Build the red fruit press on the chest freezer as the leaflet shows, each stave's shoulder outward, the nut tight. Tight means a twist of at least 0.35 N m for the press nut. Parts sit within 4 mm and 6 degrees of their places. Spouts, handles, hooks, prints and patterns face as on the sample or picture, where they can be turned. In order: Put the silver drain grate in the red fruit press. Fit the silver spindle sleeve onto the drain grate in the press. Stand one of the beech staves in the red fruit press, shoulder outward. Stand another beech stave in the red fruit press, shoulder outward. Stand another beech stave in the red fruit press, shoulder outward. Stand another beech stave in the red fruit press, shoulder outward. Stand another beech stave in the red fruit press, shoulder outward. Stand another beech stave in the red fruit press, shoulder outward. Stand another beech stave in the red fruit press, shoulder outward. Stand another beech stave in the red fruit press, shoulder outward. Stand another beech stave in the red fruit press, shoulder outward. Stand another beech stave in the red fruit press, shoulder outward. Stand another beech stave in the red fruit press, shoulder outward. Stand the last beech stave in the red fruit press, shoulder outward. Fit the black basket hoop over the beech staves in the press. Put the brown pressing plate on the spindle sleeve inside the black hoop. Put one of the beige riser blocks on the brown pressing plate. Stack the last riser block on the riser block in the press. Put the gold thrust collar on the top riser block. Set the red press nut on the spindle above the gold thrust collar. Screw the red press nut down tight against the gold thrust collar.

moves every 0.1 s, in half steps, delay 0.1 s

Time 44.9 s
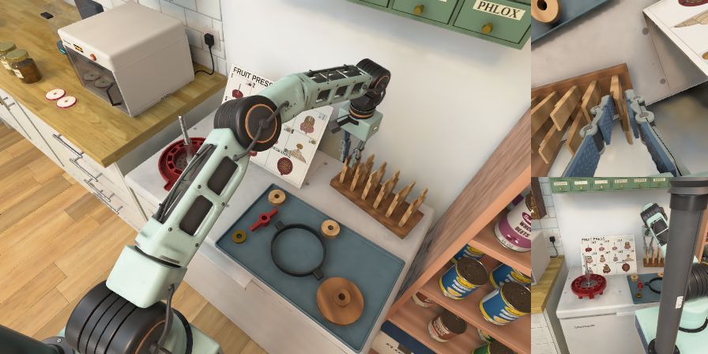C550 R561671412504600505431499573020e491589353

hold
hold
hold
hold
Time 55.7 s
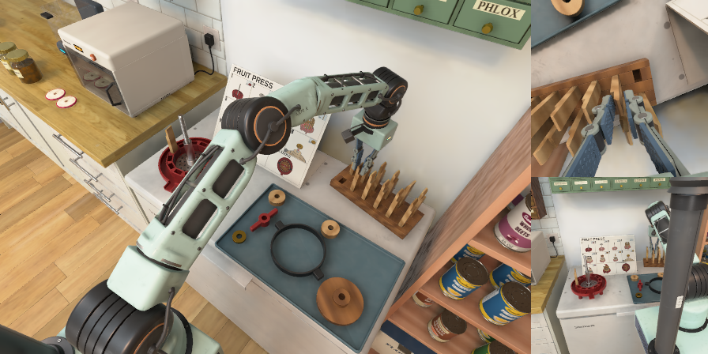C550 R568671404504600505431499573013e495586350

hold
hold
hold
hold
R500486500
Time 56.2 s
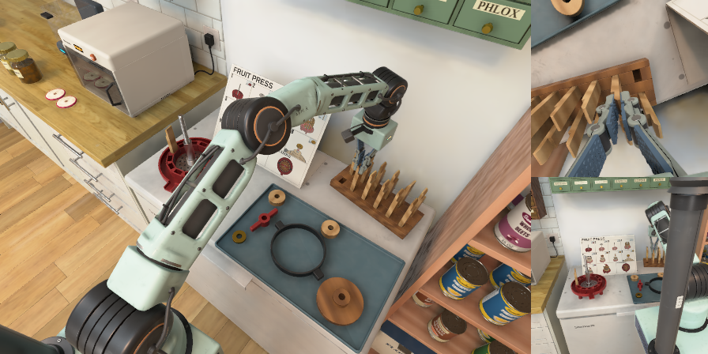C550 R568671404504600505431499573006e495586350

R500472500
R498462500
R490462498500498500500
R464468497500494500500e463462503
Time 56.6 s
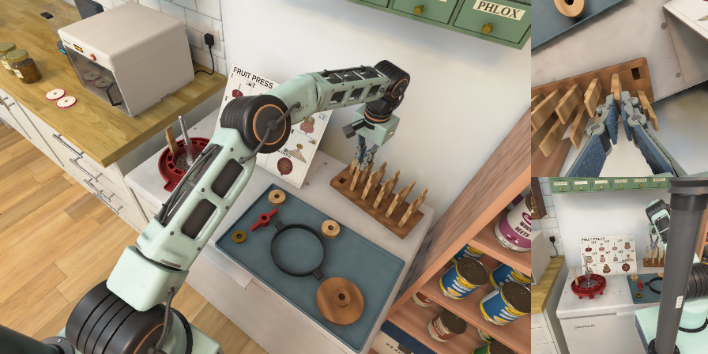C550 R568666404504600505431499573006e494584349

R436476495498488500500
R415480497498474500500
R402482500498456500500
R394484509498440500500
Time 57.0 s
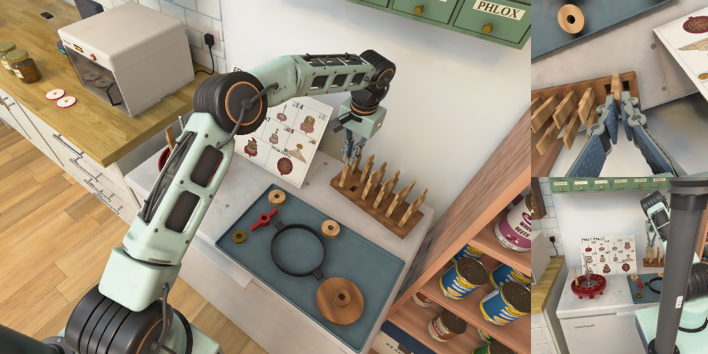C550 R555660403504600506424499565006e483573349

R386484519498426502500
R382482527500420502500
R383482531500420502500e455466482
R383482533500418502500e458474487
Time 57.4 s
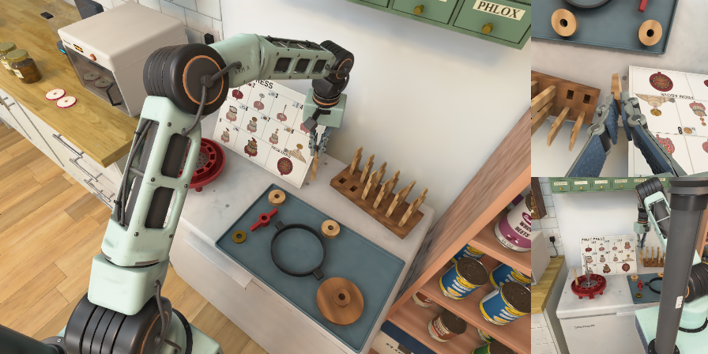C550 R531657407501600507402500517006e470561344

R381482535498416502500
R385482533500418500500
R385482533500418500500
R385480533500418502500
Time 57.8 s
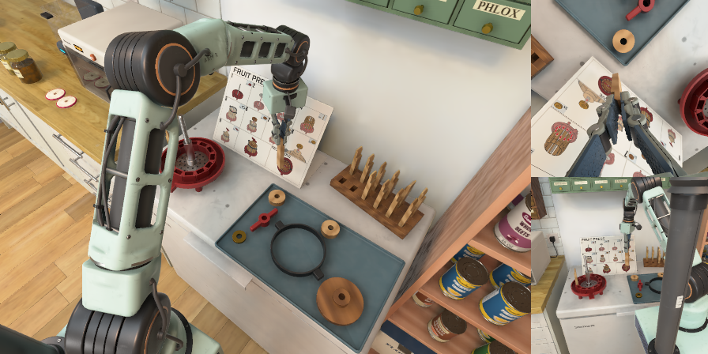C550 R505653415496600506410499456006e461555341

R382480537500418502500
R386482536500420500500
R384482535500418500500e471510512
R385482533500418502500e470516516
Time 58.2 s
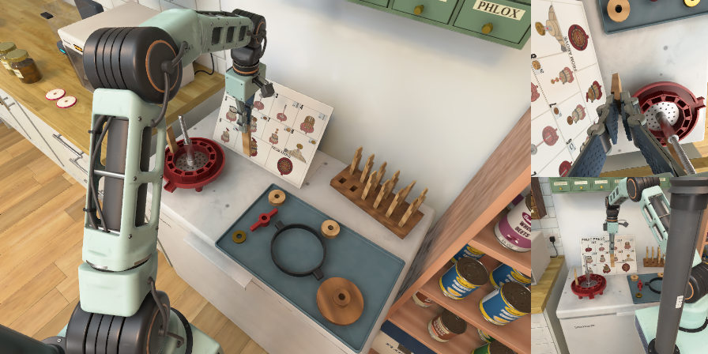C550 R480648423494600502454499411006e456555342

R387484534500420502500
R385484533500420502500
R387484534500422502500
R397488532502434500500
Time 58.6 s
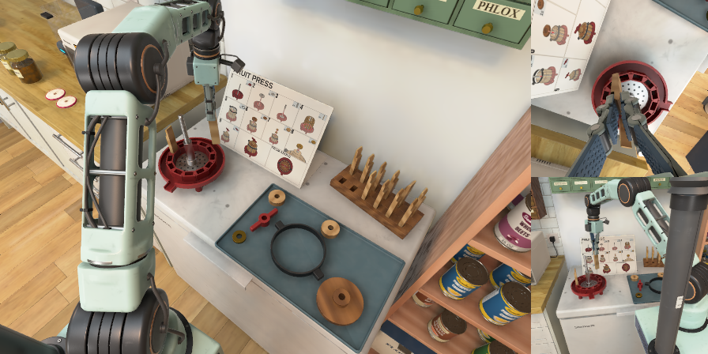C550 R455645431493600497513498401006e450560347

R408494528502450500500
R417504524502466502500
R430518520500480502500
R456536515500490500500
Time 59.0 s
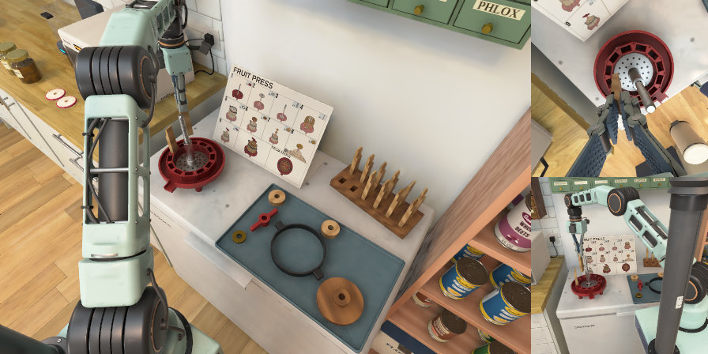C550 R432644438494600495553499415006e442570355

R478548508500496500500
R494544501
R500532500
R502518500502500500500
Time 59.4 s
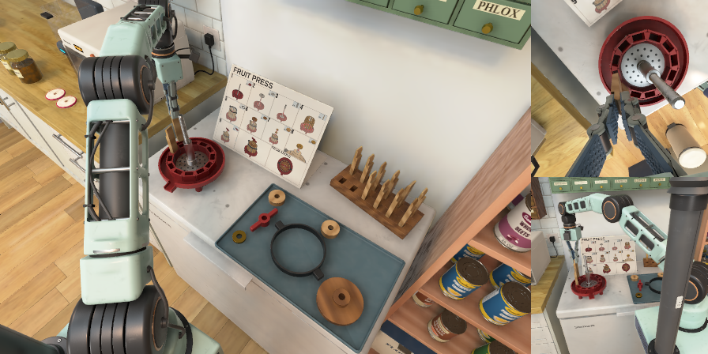C550 R428652439494600494556499417006e441573356

hold
hold
hold
R498508500
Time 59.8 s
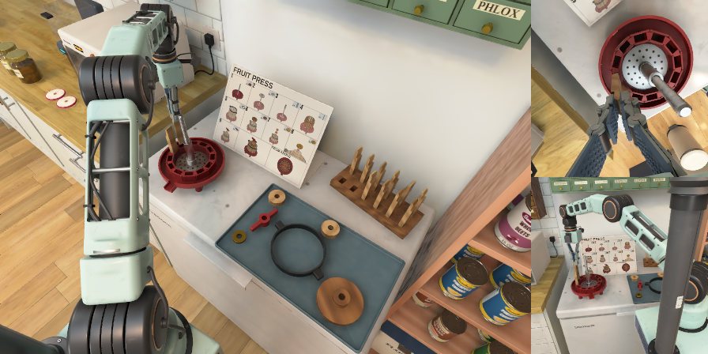C550 R428654439494600495556499417006e441572356

R498518500498500500500
R498520500
R500518500
R500522498
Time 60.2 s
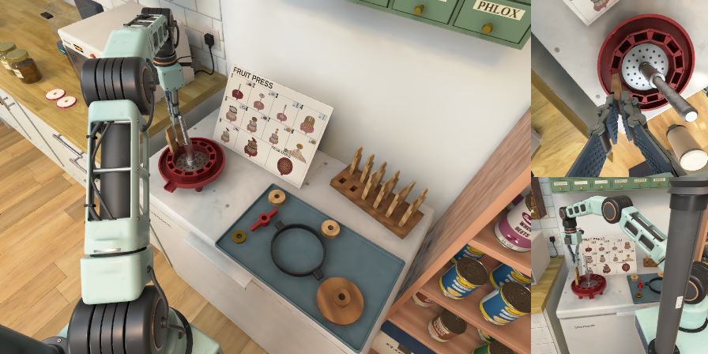C550 R428657439494600494556499417006e441574357

R500526500e493504503
R500526500e491506502
R500522500
hold
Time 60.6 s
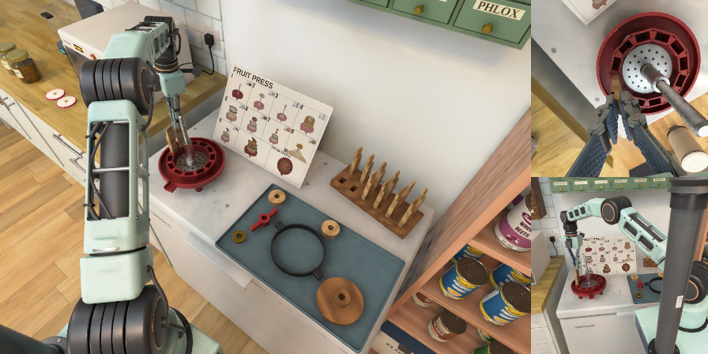C550 R428663439494600494556499417006e440575358

hold
R500500500500500500514
hold
hold
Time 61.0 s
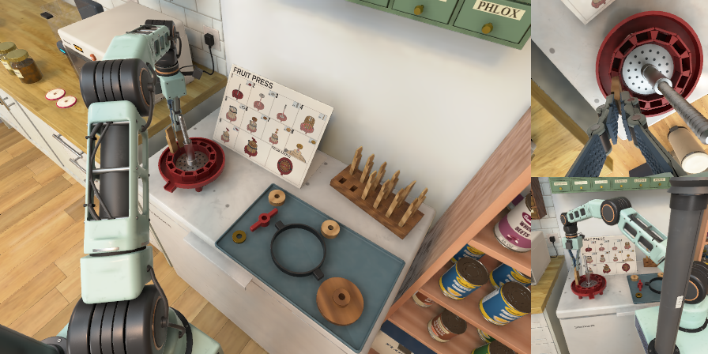C550 R428664439494600494556499417007e440575358

hold
R500498500
R500486500
R502472500
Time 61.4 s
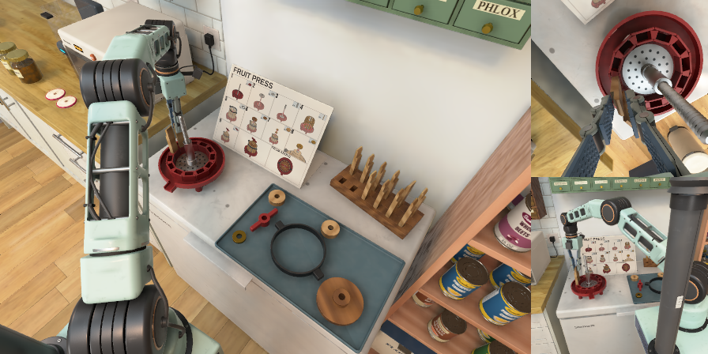C550 R428664439494600494556499417021e440575358

R502460500
R508456500
R531466500500504500500
R559478502500510500500
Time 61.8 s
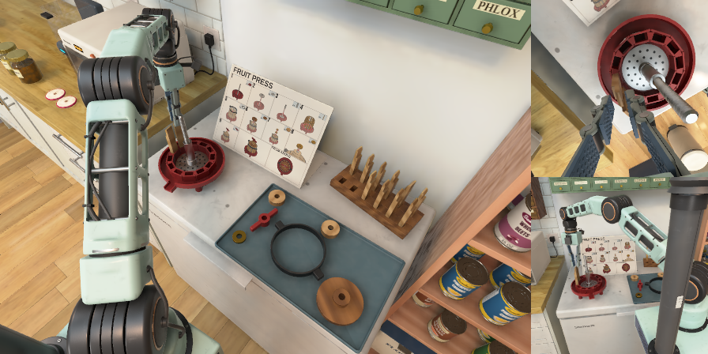C550 R428656439494600495556499417021e440573357

R585490503500522500500
R603498505500536500500
R616504503500554500500
R622506501500566500500
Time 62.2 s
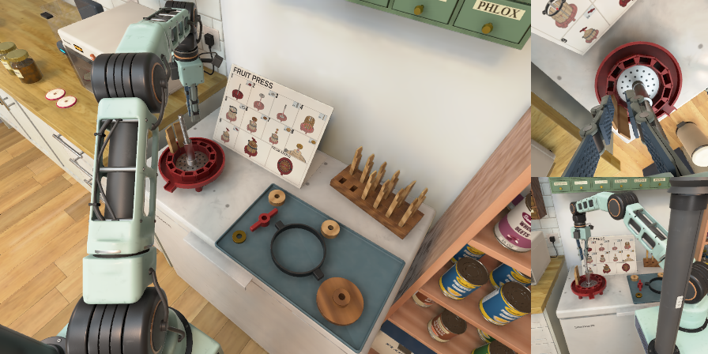C550 R446653440493600496541499409021e448571356

R626506495500572500500
R623506489500572500500
R623506478500574500500e535490489
R620506472500574500500
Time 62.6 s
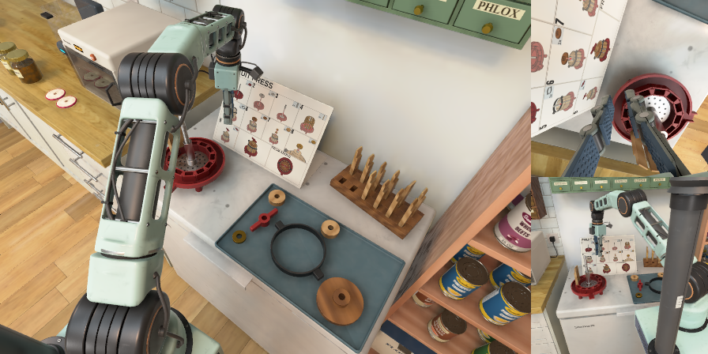C550 R473654438492600500489499401021e459570354

R620506463500574498500
R619506459500572498500
R614506454500572500500
R616506450500574500500
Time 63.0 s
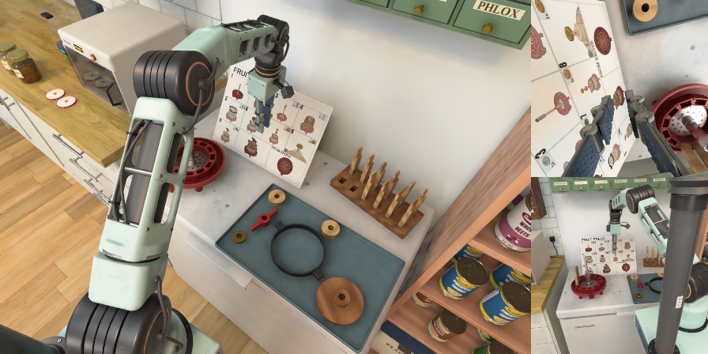C550 R499656430493600504438499422021e466567351

R614506452500572500500
R614506450498572500500e529506496
R614508450498574498500
R612508452498572498500
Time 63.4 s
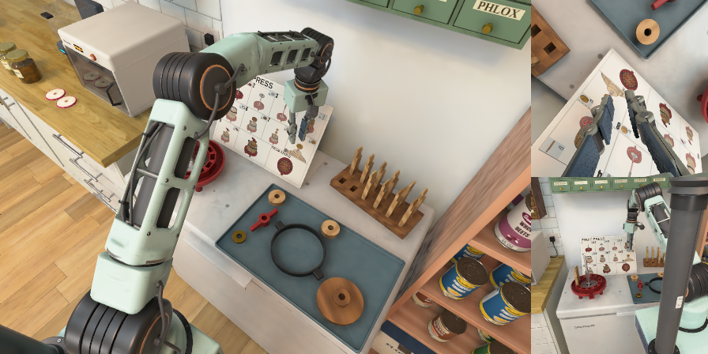C550 R527657418496600507403498474021e475567348

R617506449500574498500
R619506449500574500500
R614506452500572500500
R612508452500572500500
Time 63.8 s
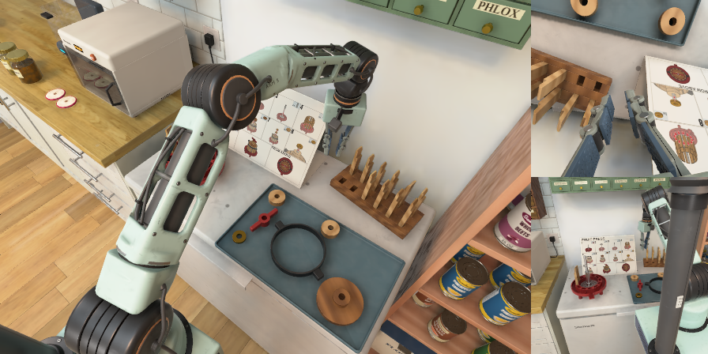C550 R549658408500600507403498523021e484571347

R599506455500564498500
R581504466500552498500
R556502477500536500500
R533502486500520500500
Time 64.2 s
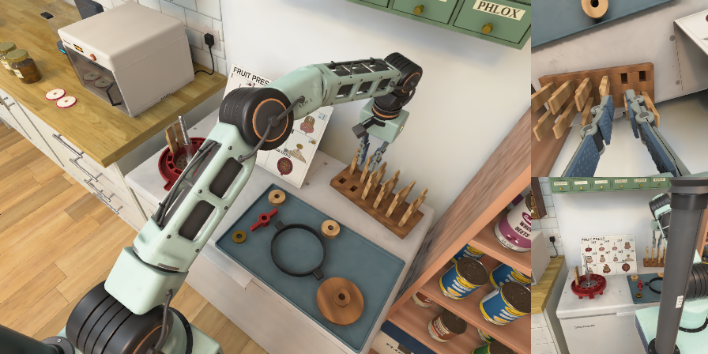C550 R571660398503600506425499566021e496580345

R516500493498510498500
hold
hold
hold
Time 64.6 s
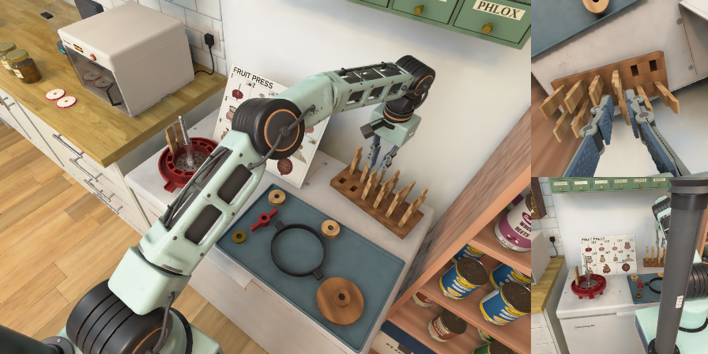C550 R575660396504600505432499573021e499583344

R500514500
R500528500500498500500e496512507
R500538502e498516510
R500540502e498512508
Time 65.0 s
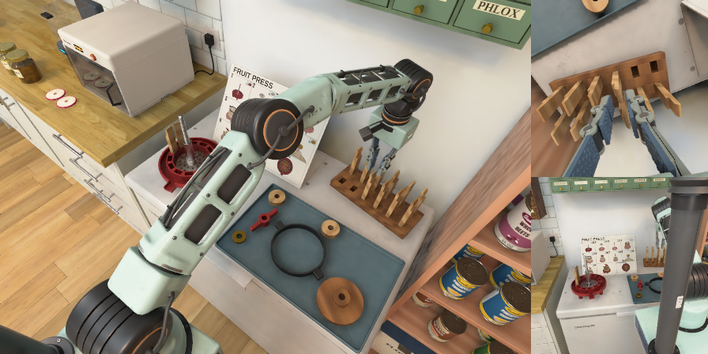C550 R575663396504600505431500573021e499584345

R500536500e501510506
R500530500
R500516500
hold
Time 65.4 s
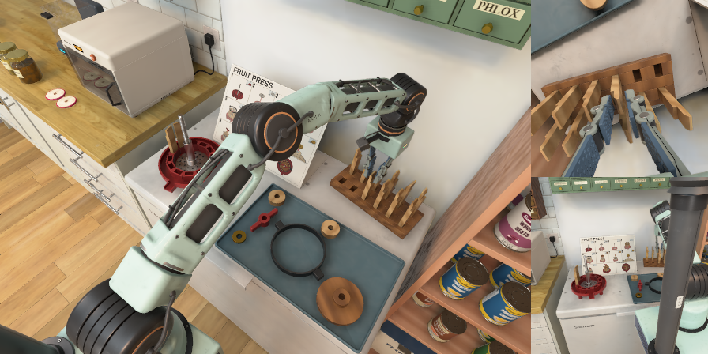C550 R575671396504600505431500572021e499586347

hold
R500498502500500500479
hold
R500500500
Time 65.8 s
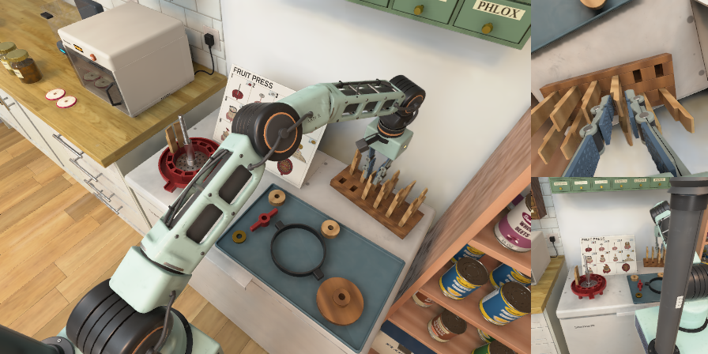C550 R575671396504600505431500572020e499586347

hold
hold
hold
hold
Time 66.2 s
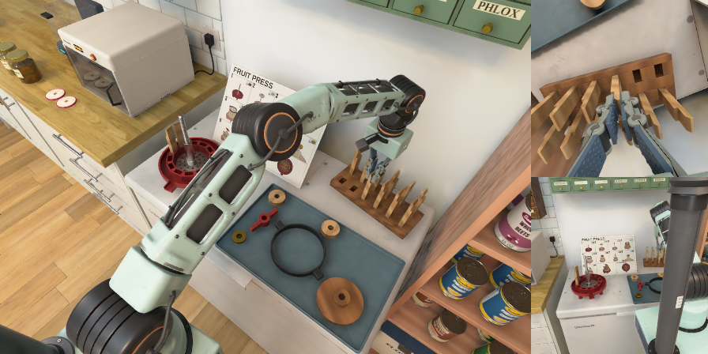C550 R575671396504600505431500572007e499586347

hold
R500486500
R498472500
R494460499
R485460501
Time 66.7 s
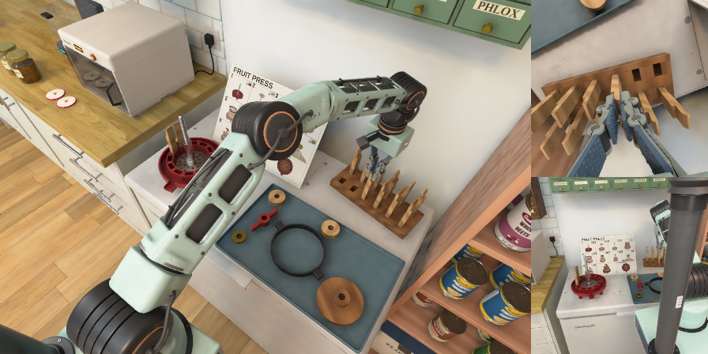C550 R575667396504600505431500572006e498584346

R456466507500494500500
R424474511500484500500
R397482515500468500500
R384488517498454502500
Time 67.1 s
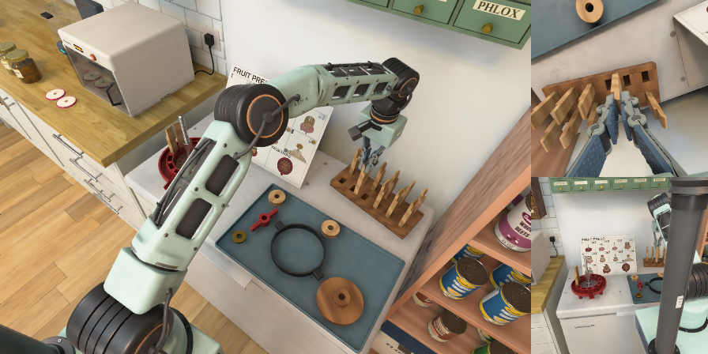C550 R566661398504600506427499568006e490575346

R378490520498444502500e424444491
R375490523500438502500e429450487
R374492527500436502500
R381492531498438500500
